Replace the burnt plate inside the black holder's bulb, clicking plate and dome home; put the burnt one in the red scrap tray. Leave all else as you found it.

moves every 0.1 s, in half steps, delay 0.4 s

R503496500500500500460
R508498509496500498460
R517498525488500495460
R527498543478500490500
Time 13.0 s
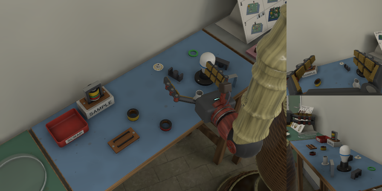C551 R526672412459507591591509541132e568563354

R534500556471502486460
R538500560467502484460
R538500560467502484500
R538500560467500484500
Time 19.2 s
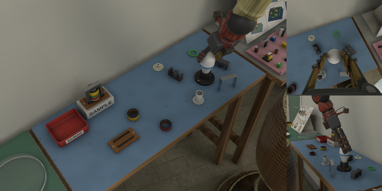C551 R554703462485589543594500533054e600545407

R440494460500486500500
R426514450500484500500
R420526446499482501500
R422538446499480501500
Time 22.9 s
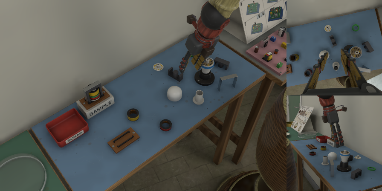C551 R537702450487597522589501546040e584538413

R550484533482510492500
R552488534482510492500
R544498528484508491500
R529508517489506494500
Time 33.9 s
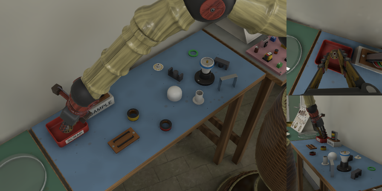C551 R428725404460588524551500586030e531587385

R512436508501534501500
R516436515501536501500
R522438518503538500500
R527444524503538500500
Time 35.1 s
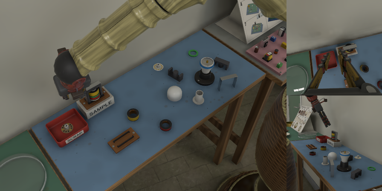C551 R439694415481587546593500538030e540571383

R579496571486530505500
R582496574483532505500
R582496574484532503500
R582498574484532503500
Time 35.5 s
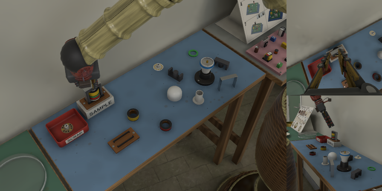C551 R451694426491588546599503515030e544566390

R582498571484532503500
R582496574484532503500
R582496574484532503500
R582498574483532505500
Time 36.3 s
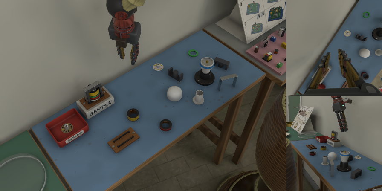C551 R485694458501597525594507467030e560555413

R558560553484530503500
R542574535487528503500
R524572521490526504500
R512562508491520502500
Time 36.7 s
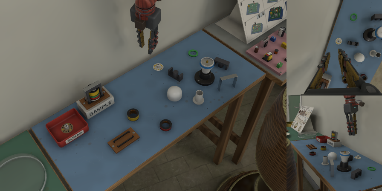C551 R501697473502599513583506445030e566555425

R508548503493516504500
R504534502
R504522499499504501500
R504510499
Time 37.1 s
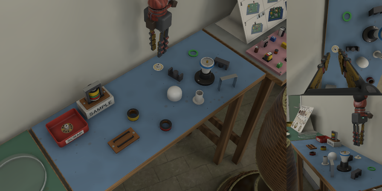C551 R508713480501600503570501429030e564564436

R503500500
hold
hold
hold
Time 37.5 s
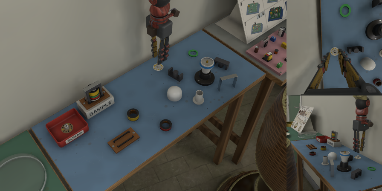C551 R509720480500600500566499425030e562568438

R504508499500500500495
R506518498
R506526498
R504524499
R504520499
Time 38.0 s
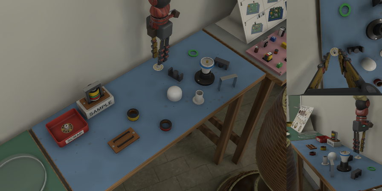C551 R509721480500600500566500425030e562568439

R501512499
R501504499
hold
hold
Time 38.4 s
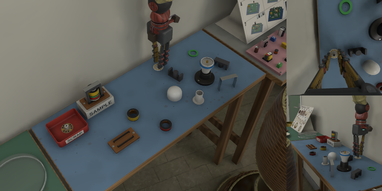C551 R510727480501600500566499425025e560572440

R503498500501500501475
hold
R504496499
hold
R503496500
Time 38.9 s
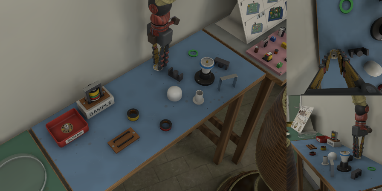C551 R509728479500600500566500425025e560573440

hold
hold
hold
hold
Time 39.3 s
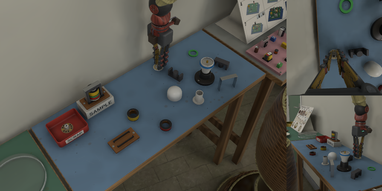C551 R510728479500600500566500425013e560572440

hold
hold
hold
hold
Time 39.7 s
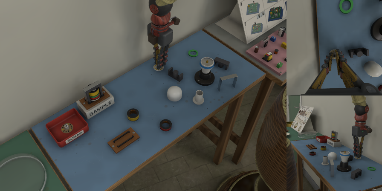C551 R510728479500600500566500425012e560572440

hold
R501498499
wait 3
R503480500500498500500
R503462500501494499500
R507444499504484496500
R513440497510472494500
R520440493513466491500
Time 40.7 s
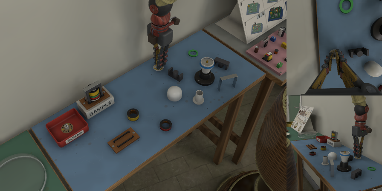C551 R510727479500600500566500425012e560572440

R528442489515466490500
R536448487513468491500
R542454487513468491500
R548460484513466491500
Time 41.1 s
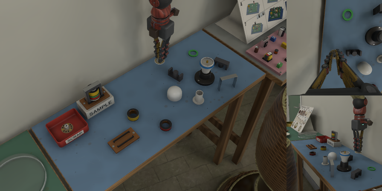C551 R512715479503600507579502438012e564563434

R551466482513466491500
R555470481509466492500
R555472481505466493500
R556474479496466496500
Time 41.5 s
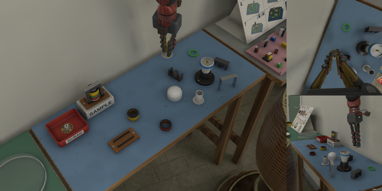C551 R520706476506598518592502460012e570553426

R558478478487468498500
R559478479483468499500
R559480479483466499500
R558482478485466498500
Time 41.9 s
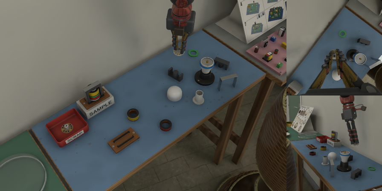C551 R531700472504597523599499485012e578545421

R558484478485468498500
R555490478485470498500
R549496480486474499500
R536506487489478499500
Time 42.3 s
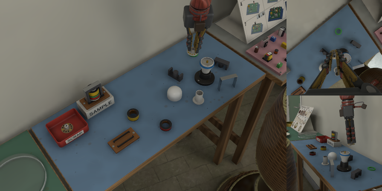C551 R543696467500599512600498510012e588539421

R525514492493482498500
R512518495496490498500
R504518499497496500500
R503516500
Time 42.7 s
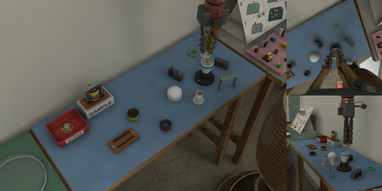C551 R553696463499600502596500529012e594537422

R503514500
hold
R504500499
hold
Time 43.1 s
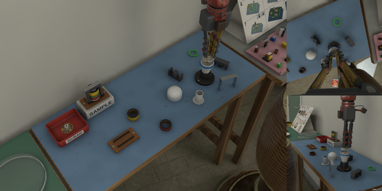C551 R554700463500600500594500534012e592539425

hold
hold
hold
hold
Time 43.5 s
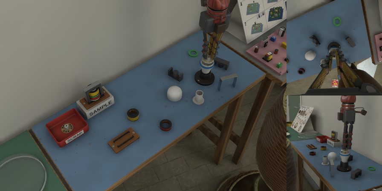C551 R554702463500600500594500534012e591540425

R500504500
R499510499
R500512500
R503508500
R503502500
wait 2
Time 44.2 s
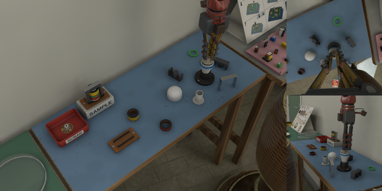C551 R553703463500600500594500533012e590541427

R503504500
R503510500
R503510500
R501510501
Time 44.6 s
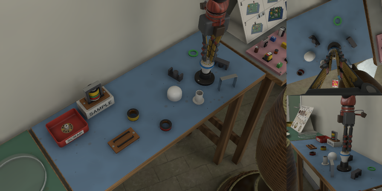C551 R553704463500600500594500533012e589542427

R501512501
R501514501
hold
hold
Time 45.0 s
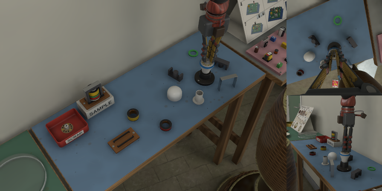C551 R553705462500600499594501533012e589542428

R503508500
R503504500
R503502500
hold
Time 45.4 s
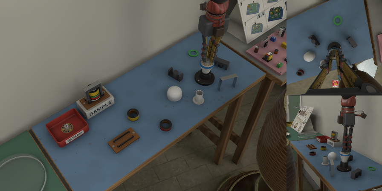C551 R553705463500600499594500533012e588543428

hold
R504496499
R504496499500500500500
hold
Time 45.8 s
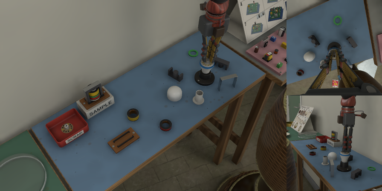C551 R553705463500600499594500533012e589542428

hold
R503496500500500500516
hold
hold
hold
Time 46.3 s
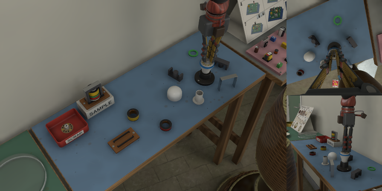C551 R553705463500600499594501533012e589542427

hold
hold
hold
hold
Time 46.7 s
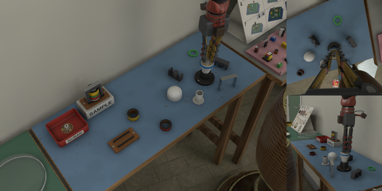C551 R554705462500600499594501533023e589542428

R500484497503498500500
R495474494507496502540
R474476480515490508540
R455488465522486510540
R447498461523486511540
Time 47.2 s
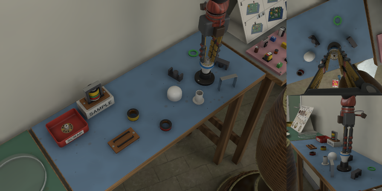C551 R553704462500600500594500534028e590542427

R448504463521486511540
R453508465519488512540
R457510466518488511540
R461512465518488511532
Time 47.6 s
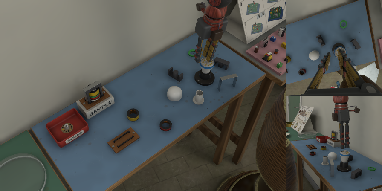C551 R545702457493599514591500542034e588539418

R455514465518488511500
R450518462518486511500
R448522463515486511500
R459524469511488509500
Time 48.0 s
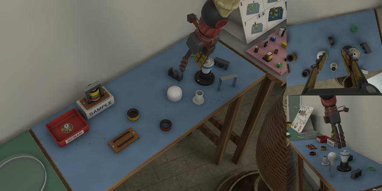C551 R535705450484595527586500550068e589545407

R473524479507490507500
R489520491
R501514499
hold
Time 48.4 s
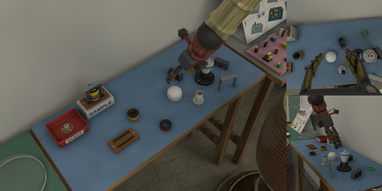C551 R524710442475590535581499558082e593557398

hold
hold
R503498500
hold
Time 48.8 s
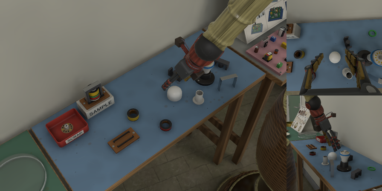C551 R522714441473590535580500560082e594562397

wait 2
R506514500
R507532499500500500488
R506546498
R503548500
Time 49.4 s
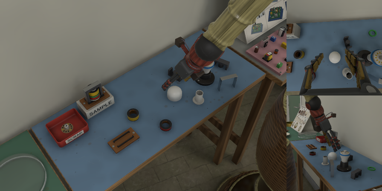C551 R522714441473590535580500560082e594562397

R503540500
R504526499
R504510499
hold
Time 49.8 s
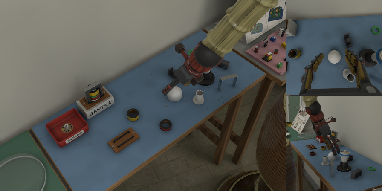C551 R523723441473590535580500560077e592570398

hold
hold
R501498499501500501472
hold
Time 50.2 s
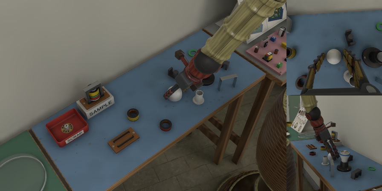C551 R523727441473590535580500560070e592574398

R503496500
hold
hold
hold
hold
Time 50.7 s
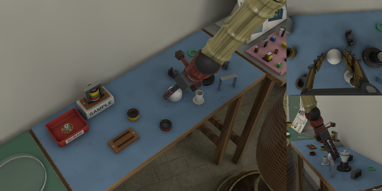C551 R523727440473589536580500560068e593574397

hold
hold
hold
hold
